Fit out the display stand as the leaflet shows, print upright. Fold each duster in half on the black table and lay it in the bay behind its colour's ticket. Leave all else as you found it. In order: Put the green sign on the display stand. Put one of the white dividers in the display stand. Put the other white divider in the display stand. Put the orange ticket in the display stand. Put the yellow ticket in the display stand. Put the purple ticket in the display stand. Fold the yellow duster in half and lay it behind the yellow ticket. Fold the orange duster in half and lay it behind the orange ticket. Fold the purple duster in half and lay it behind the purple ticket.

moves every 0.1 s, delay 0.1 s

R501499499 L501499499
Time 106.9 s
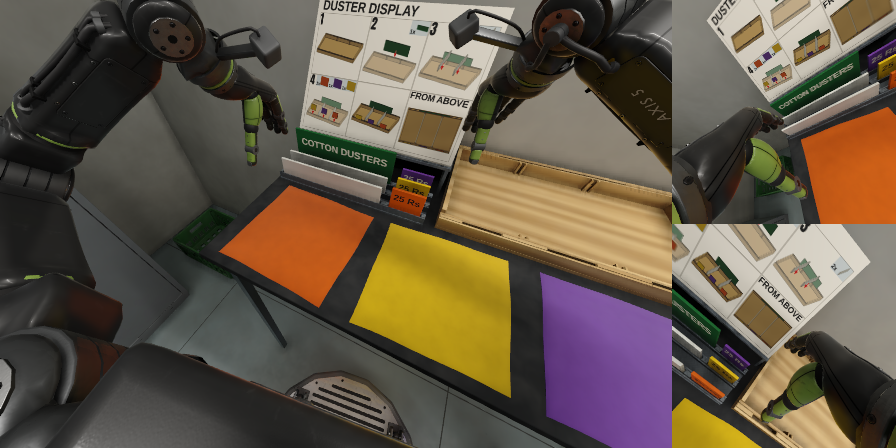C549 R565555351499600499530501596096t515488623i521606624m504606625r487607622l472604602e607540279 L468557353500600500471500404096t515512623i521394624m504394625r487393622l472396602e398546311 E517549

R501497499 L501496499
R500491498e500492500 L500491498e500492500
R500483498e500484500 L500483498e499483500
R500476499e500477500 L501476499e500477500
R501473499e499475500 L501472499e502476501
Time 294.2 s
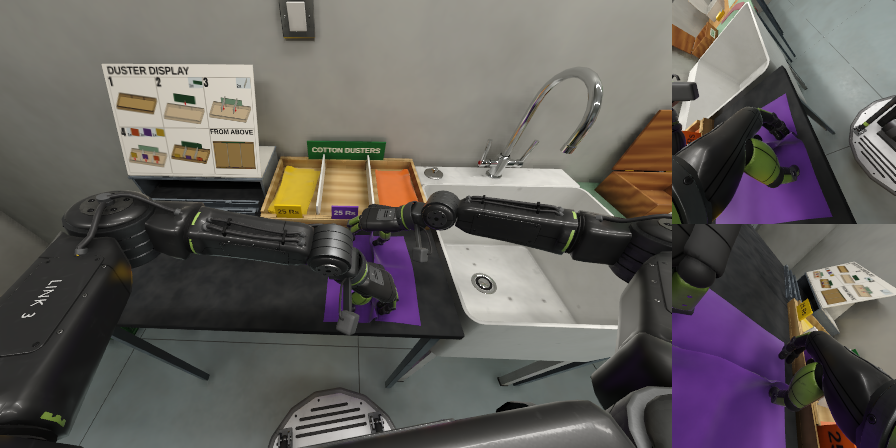C546 R522623352484596524406478526047t516518624i524579626m507580625r490540566l479539560e613563296 L518623305485599502402485489049t515486624i523421626m507421626r490460566l478461559e427559304 E492547

Rt502500501
Rt502503500i500499500m500499500 Lt500499500i500507499m500502500
R499500498t500505500i500495500m500496500 L496501500t500496500i500502499m500506499
R499498498500501499500i500495500 L496499500500500500500t500495500i500501500m500506500
R499497499499501496500t500505500i500495500m500496501 L497498499500500497500i500499500m500505500
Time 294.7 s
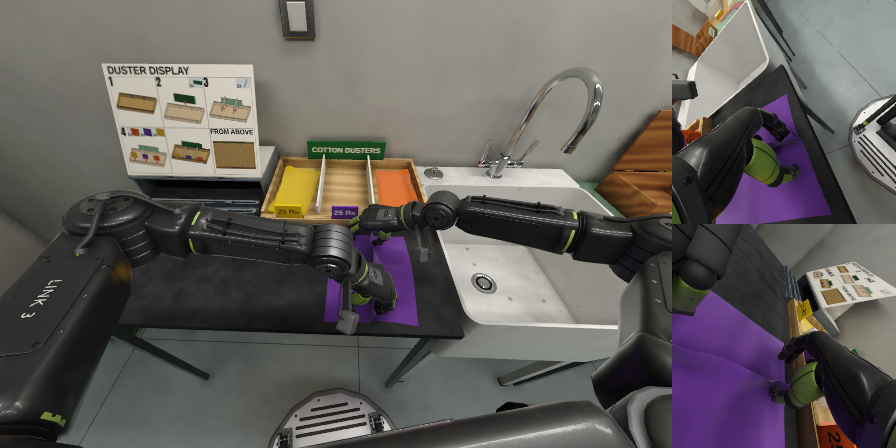C546 R522623352484596524406478526042t516520625i524577626m507577625r490540566l479539560e613563296 L517623305484599502402485489044t515483624i523424625m507424625r490460566l478461559e427559304 E492547

R500498499498501494500t499504500i500494500m500496501 L500499498501500495500t500496500m500505500
R502500499498501494500t499504500i500494500m500495500 L502500498501500494500t500496500m500505500
R502501498498502493500t500504500i500494500m500494500e497493505 L503500498501500493500t500496500m500505500
R502501499498502493500t500505500i500494500m500494500 L502500499501500492500t500496500m500505500
R501500499498501493500t500505500i500494500m500494500 L501501498501500492500t500496500m500505500
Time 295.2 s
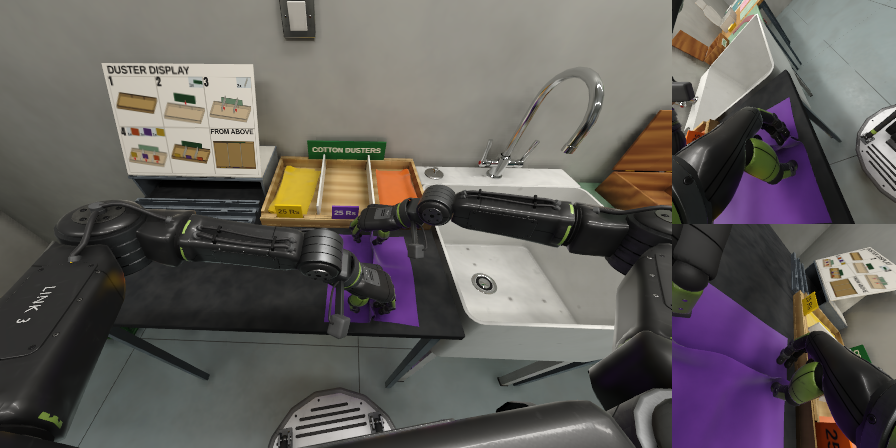C547 R524623352496598521405490529028t515526625i524568626m506570626r490540566l479539560e612561298 L519623305495600503401495489034t515477624i523424625m507432625r490460566l478461559e423562303 E492547

R502499499498501495500t500505500i500494500m500494500 L501501499500500495500t500496500m500505500
R503498499t500505500i500494500m500494500 L503500498500501498500t500496500m500505500
R504499499500500499500t500505500i500494500m500494500 L504499499t500496500m500505500
R503499499t500505500i500494500m500494500 L504499499t500496500m500505500
R502499498t500505500i500494500m500494500 L503499499t500496500m500505500
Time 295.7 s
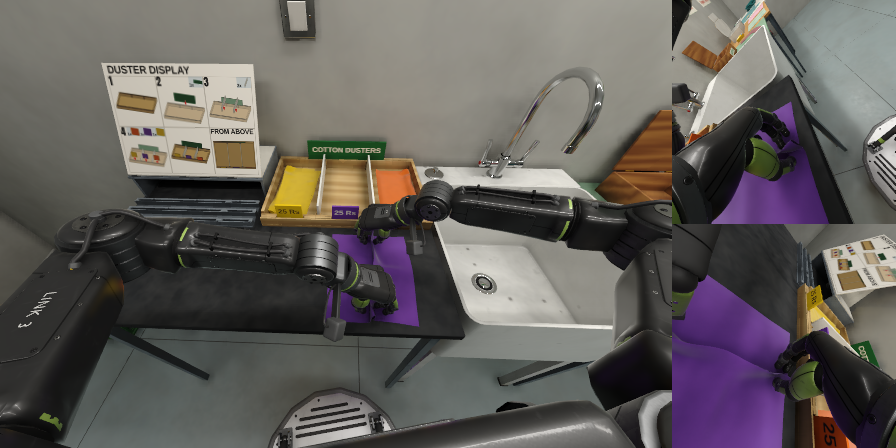C547 R526623352502598519405496530010t515534625i524558626m506560626r490540566l479539560e611559299 L521624305501600504401501490024t515471624i523424625m507440625r490460566l478461559e421565301 E492547

R503499498t500505500i500494500m500494500 L502499499t500497500m500506500
R502499499t500505499i500493499m500494499 L501499499t500497500m500506500
Rt500506500i500493499m500494500 Lt500496500m500506500
Rt500506500m500494500 Lm500506499
Rt500505500m500493499 Lt500496500m500506499
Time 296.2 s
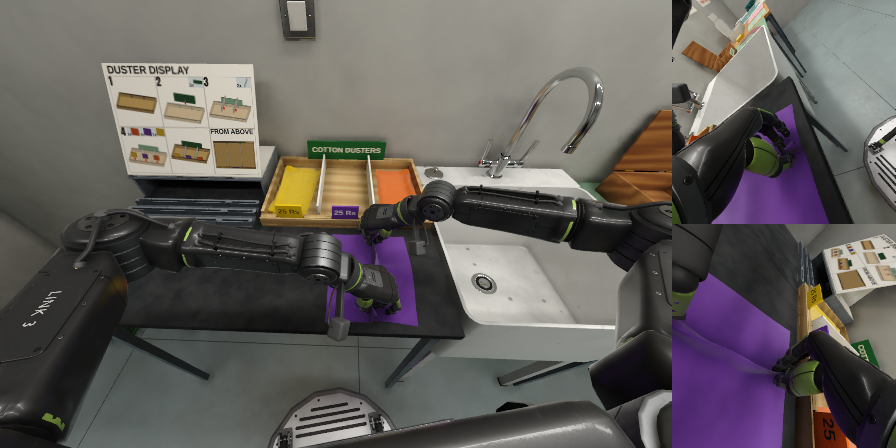C547 R527623352502598519405496530000t515538626i525551626m507553627r490540566l479539560e611559298 L522624305501600504401501490015t515466624i523424625m507449626r490460566l478461559e423565302 E492547

Rt501512496i498495498m499494497l500500499 Lt500496500
Rt502519493i497492497m498491495r500500497l501500497 Lt500495500
Rt502525491i496490496m498488493 Lt500494499
Rm499489494r500500497l501501497 Lt500493499
Rr500500497l501500497 Lt500497499m499503499
